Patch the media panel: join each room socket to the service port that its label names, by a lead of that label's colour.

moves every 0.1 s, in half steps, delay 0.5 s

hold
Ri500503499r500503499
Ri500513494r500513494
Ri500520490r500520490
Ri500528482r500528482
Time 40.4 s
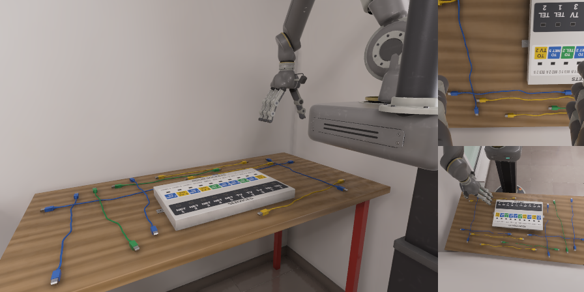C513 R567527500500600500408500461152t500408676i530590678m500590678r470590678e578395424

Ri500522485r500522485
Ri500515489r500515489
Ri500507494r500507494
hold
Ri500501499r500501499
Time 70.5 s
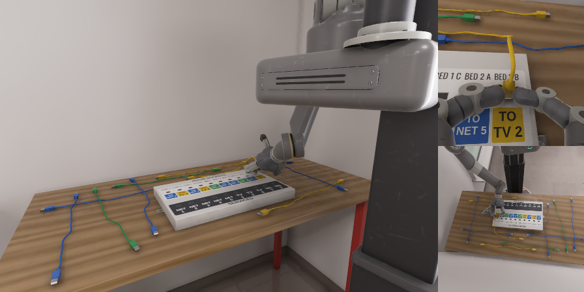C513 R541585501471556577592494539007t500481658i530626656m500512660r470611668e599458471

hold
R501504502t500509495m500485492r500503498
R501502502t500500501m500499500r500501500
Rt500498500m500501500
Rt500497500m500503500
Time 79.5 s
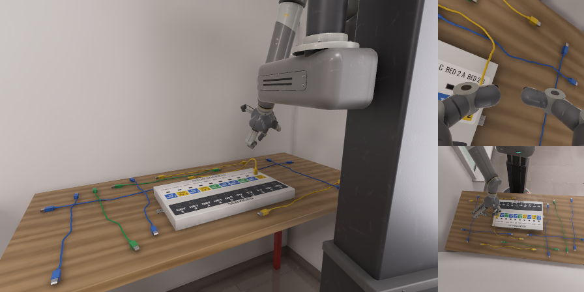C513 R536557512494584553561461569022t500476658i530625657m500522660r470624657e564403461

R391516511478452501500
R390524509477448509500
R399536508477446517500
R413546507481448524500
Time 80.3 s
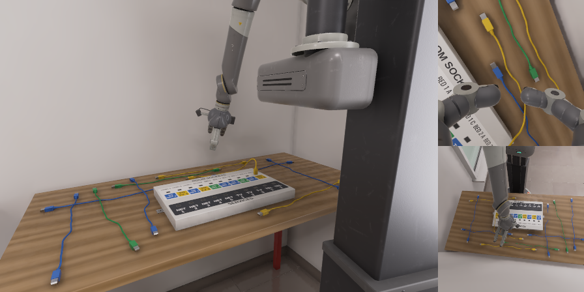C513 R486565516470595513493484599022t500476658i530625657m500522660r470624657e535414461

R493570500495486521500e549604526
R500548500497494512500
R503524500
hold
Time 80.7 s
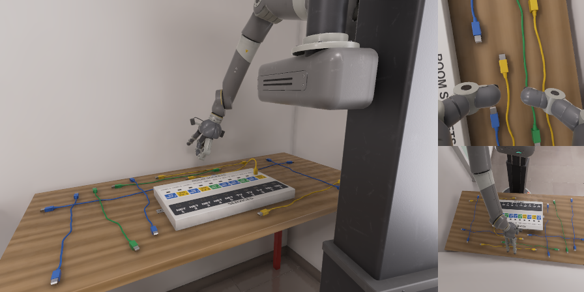C513 R475580516450586492467490594022t500476658i530625657m500522660r470624657e548439475

R503500500501502502500
R503500500
hold
R496506498503498500500
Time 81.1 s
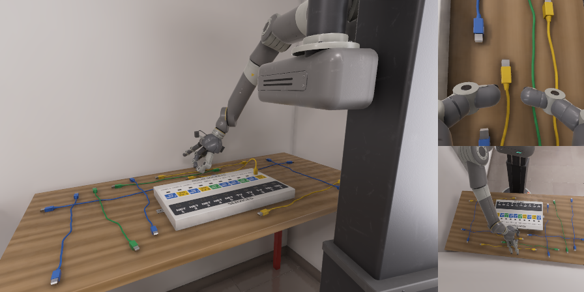C513 R474589516445582487462489592022t500476658i530625657m500522660r470624657e554455479

R489514496505498504500
R488520494505498504500
R492522496
R496520498503500500500
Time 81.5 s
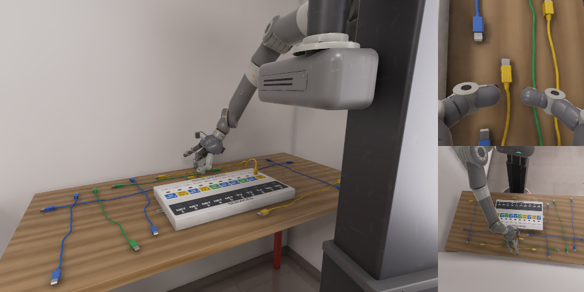C513 R474589516444582488463489592022t500476658i530625657m500522660r470624657e555455479

R498522497
R500520500
R500518500
R500512500
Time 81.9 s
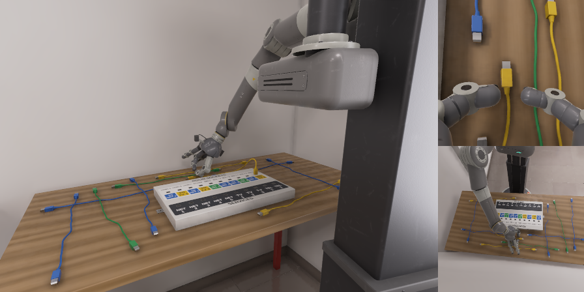C513 R472593515443581489462485591022t500476658i530625657m500522660r470624657e555459479

hold
hold
R500502500t500504500m500495500
R500500500
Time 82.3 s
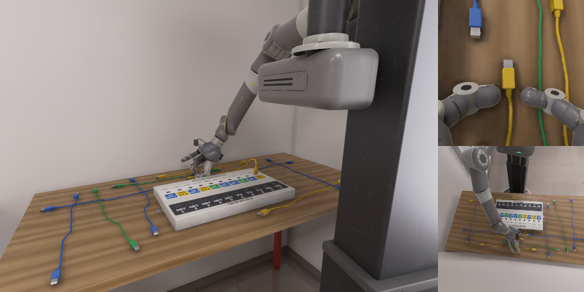C513 R472597515443581490462484591022t500476658i530625657m500522660r470624657e555463479

Rt500504500m500495500
Rt500504500m500495500
Rm500495500
Rt500503500m500495500
Rt500504500m500495500
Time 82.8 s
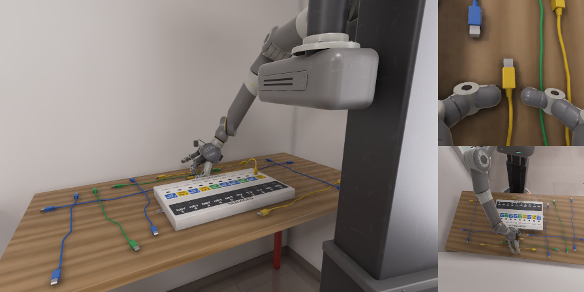C513 R472598515443581490462485591017t500479658i530625657m500518660r470624657e554463479

Rt500500499m500499500
R500496500t500506496i500498502m500489493r500497503
R500482500t500512492i500495505m500479485r500493506
R502460499t500517489i500491507m500473480r500493506
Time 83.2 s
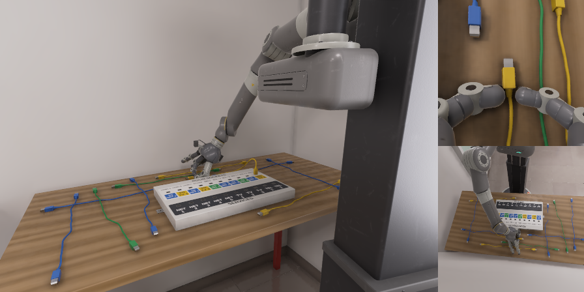C513 R472598515443581490462484591008t500482658i530625657m500513660r470624657e555463479

R504424495506496501500i500491507r500492506
R510392490511492502500t500519488i500492506m500472481r500492506
R521380482523486501500i500492505r500492506
R534384472533480501500t500520487i500492505r500492505
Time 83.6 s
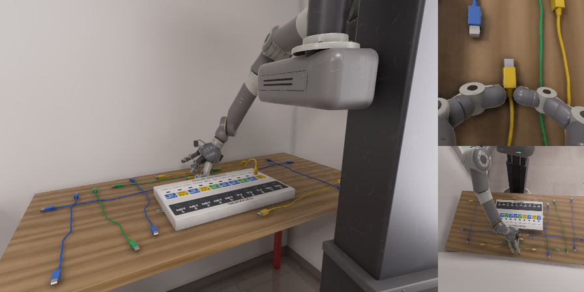C513 R472596515443581490462484591007t500482658i530623659m500513660r470622659e555462479

R543404463536478501500i500492505r500492505
R546432461534478499500t500520486i500492505r500494504
R536460471527482500500i500492505m500474482r500493504
R521480482517488500500i500492504
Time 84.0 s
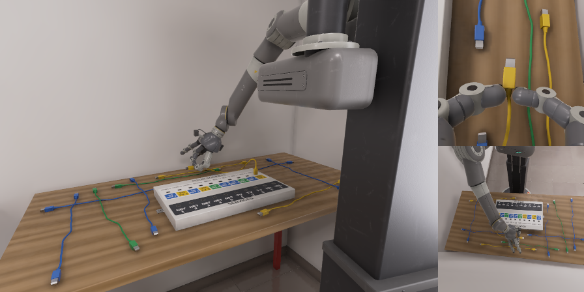C513 R474579514442582494459478588007t500482659i530614666m500512660r470614666e562441478

R508494491507494500500r500497501
Rr500497501
Ri500497501r500497501
Rt500520485r500496502
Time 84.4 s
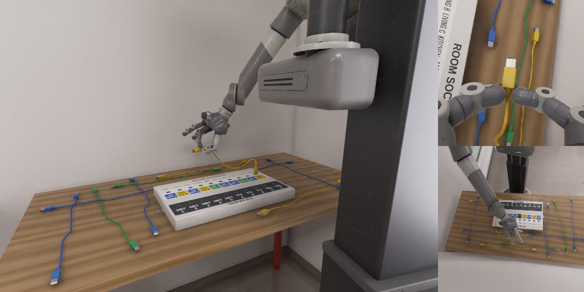C513 R483560506443582507446456572006t500481660i530604672m500511660r470605672e578425473

Ri500498501r500496502 B499500500
B491500500
B478500500
B470500500
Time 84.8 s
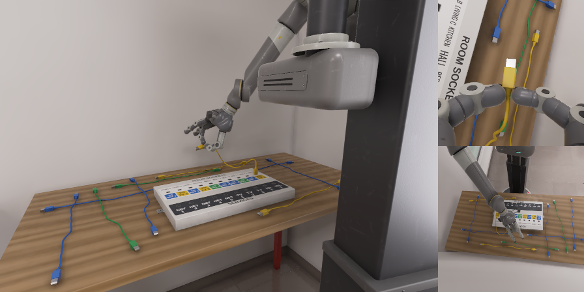C513 R484558505442581509443452567007t500481660i530597675m500511660r470599674e580425473

B473500500
hold
hold
Rm500474483r500499500
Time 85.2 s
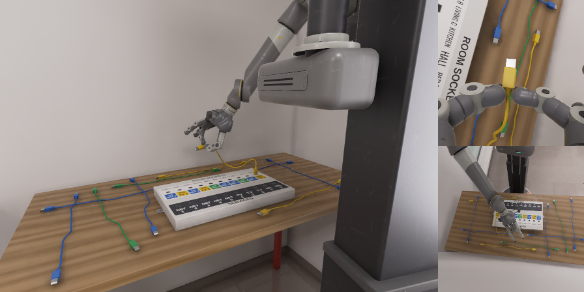C513 R485559501442581509443453567007t500481660i530595676m500511660r470596676e581425468

hold
hold
hold
hold
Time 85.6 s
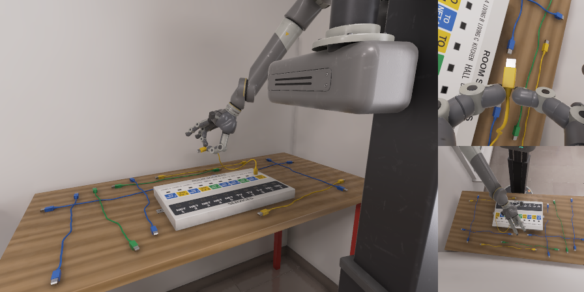C513 R487558493442581509443452567007t500481660i530595676m500511660r470595676e583425462

hold
hold
hold
hold
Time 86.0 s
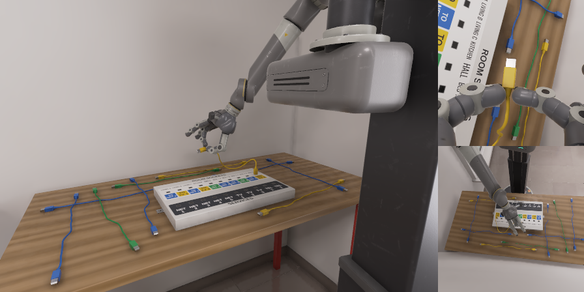C513 R487558494442581509443452567007t500482660i530595676m500511660r470594676e583425462

R508494507506502498500
R516488515513504498500t500521484m500475484
R532488523527504493500
R550492530539502486500
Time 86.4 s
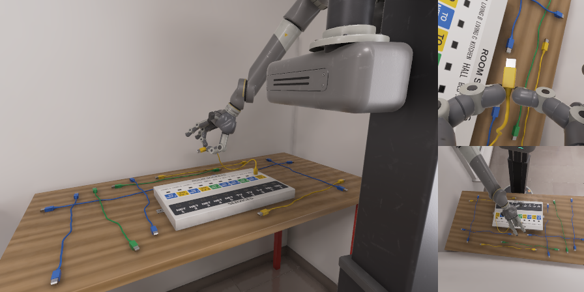C513 R487558494442581509443452567007t500482660i530595676m500511660r470594676e583425462

R559496523546498478500
R565498514549492472500
R566502498549484469500m500472481
R565506487549476466500t500517488m500470478e471484494
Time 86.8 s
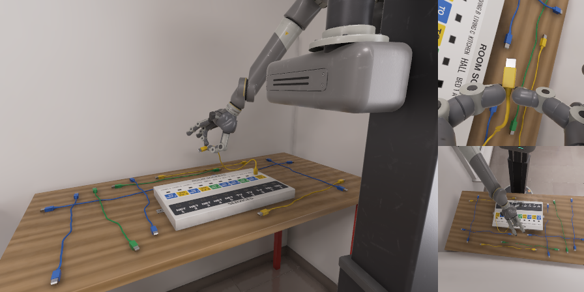C513 R490557496444581516444448565007t500482660i530595676m500511660r470594676e584422461

R565508474548470467500t500513495m500467473e477496499
R561510462546468468500t500506504m500472477e482508506
R556512448543466471500e492524513
R552516439538466474500
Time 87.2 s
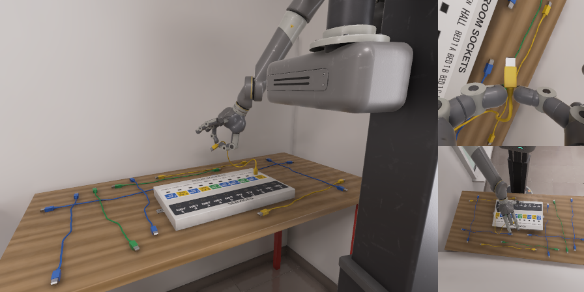C513 R505556501458579544429441538002t500489653i530595676m500514665r470594676e580415458

R546518431536466481500t500505503m500470475
R541522420534466485500t500505503
R535530409530468490500
R529538401525470494500t500505503e544614529
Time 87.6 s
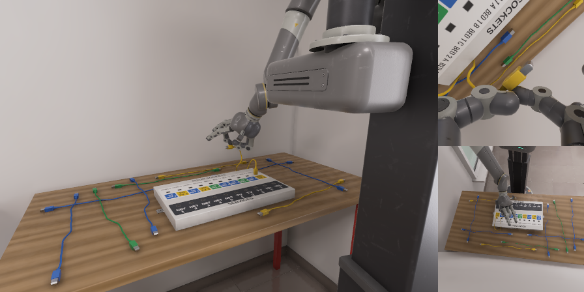C513 R517557495462571559413450504000t500497646i530595676m500509663r470594676e578417459

R521548407513478498500e537610523
R513554423502488499500
R503550453496494498500t500505503
R500536480
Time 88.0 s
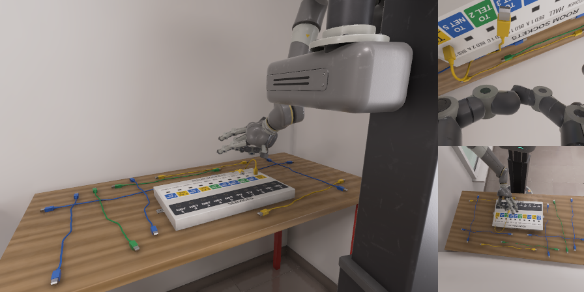C513 R526561479455560566411466470000t500498647i530595676m500509663r470594676e582431464

R501518494t500503504i500493503m500474479r500493503
R502506499499500498500t500500506i500491504m500479484r500491503
Rt500497508i500491503m500484488r500491503
Rt500494509i500491503m500489492r500491503
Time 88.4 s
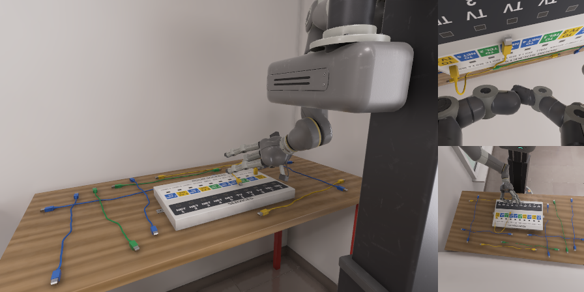C513 R530571461447556563416471455000t500498647i530595676m500509663r470594676e587451468

Rt500493508i500495502m500493493r500493502
R502494499t500490508i500508497m500497494r500506498
R502488499t500484509i500526488m500505495r500523490
R500480500t500482508i500532483m500510496r500534484
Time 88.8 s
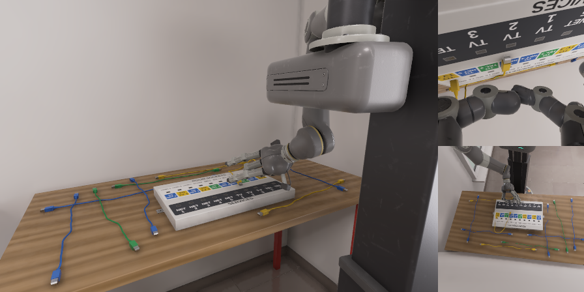C513 R530575460447557562416471455000t500497647i530588679m500510664r470588679e586453468

R500470500t500486504i500525486m500512499r500526486
R500462500t500492502i500518487m500508500r500516489
R500460500i500512490r500508494
R500466500t500499500i500508493r500508493
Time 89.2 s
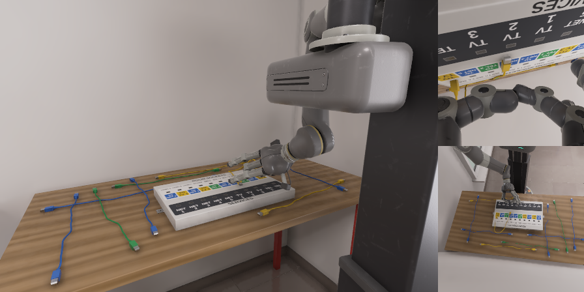C513 R530574459447558562416471455000t500492652i530587680m500511663r470585680e586452468

R500476500
R500488500r500506495
Rr500505496
hold
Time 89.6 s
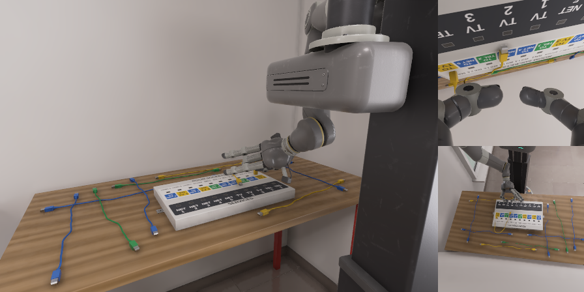C513 R530566459447558562416471455022t500477658i530620661m500522660r470614666e586443467

Rr500505496
R500498503r500505496
R499494516502498503500
R498490534505494504500
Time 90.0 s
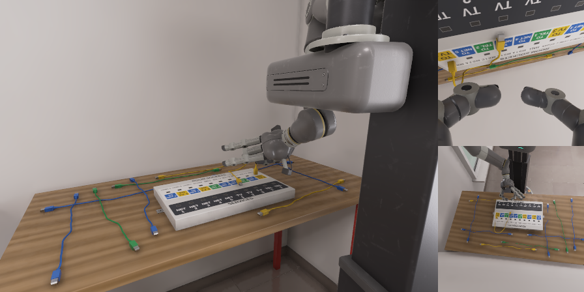C513 R530563459447558562416471455022t500476658i530624657m500522660r470619662e586440466

R498490564508484507500
R495490591510476510500
R494492606510468507500
R494494614511464502500
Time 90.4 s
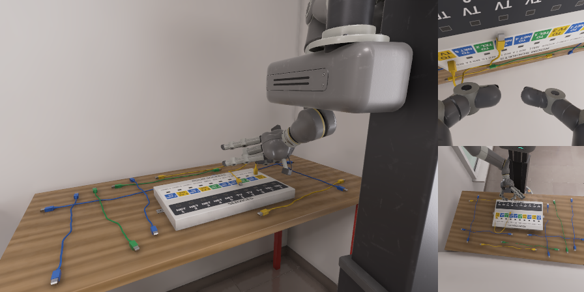C513 R530562461446557562416471454022t500476658i530624657m500522660r470623658e586439466

R491494616510462497500
R489494613508458494500
R488494608504458489500
R487494604500460483500
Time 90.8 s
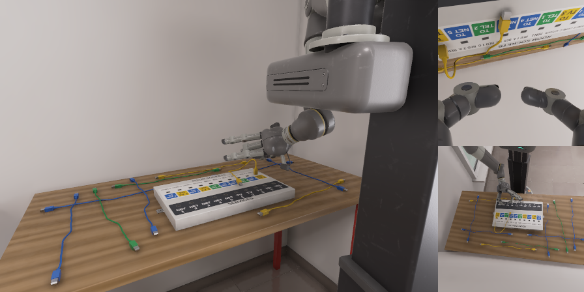C513 R529560476435550558425470442022t500476658i530624657m500522660r470625657e583431464

R486494595495462476500
R483494585493466473500
R483496567487476472500
R485496551481486471500
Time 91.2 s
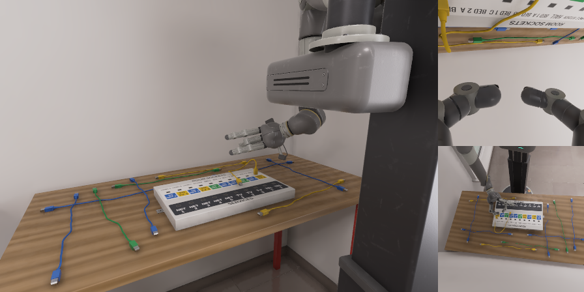C513 R527559500421548539446476419022t500476658i530624657m500522660r470625657e576428464

R485496534477494472500
R485498521475498473500
R487500510474502472500
R488500501473508473500
